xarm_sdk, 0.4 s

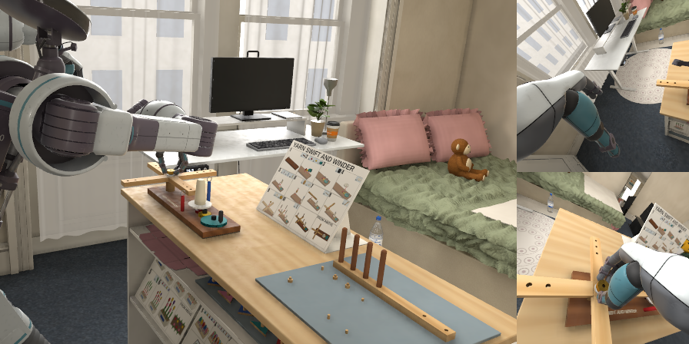R 705 281 112, -1 2 -100, 81 -59 -2, 23, tips 17 36 152, 34 78 154, 9 80 154. L 453 575 383, 0 0 -100, -82 -57 0, 119, tips 21 14 152, 30 -130 154, 6 -130 154. Base. Camera -526 -1398 755, 68 67 -29, 71 -70 7
right.set_servo_cartesian([704.8, 280.6, 112.5, -179.0, -0.7, 54.0])
right.set_gripper_position(161)
right.move_thumb(17.2, 35.7, 152.5)
right.move_index(33.8, 77.7, 153.7)
right.move_middle(9.0, 79.5, 154.3)
left.set_servo_cartesian([453.4, 575.3, 382.7, 179.9, 0.0, -55.3])
left.set_gripper_position(850)
left.move_thumb(21.5, 13.7, 151.9)
left.move_index(29.9, -129.7, 153.6)
left.move_middle(5.8, -130.2, 154.5)
base.move(0.0, 0.0, 0.0)

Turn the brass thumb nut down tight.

right.set_servo_cartesian([704.5, 281.1, 111.9, -179.2, -0.4, 48.6])
right.set_gripper_position(185)
right.move_thumb(16.4, 33.1, 152.6)
right.move_index(33.6, 79.5, 153.8)
right.move_middle(9.3, 79.9, 154.2)
left.set_servo_cartesian([453.6, 575.9, 381.8, 179.9, -0.1, -55.4])
base.move(-0.1, 0.1, 0.0)
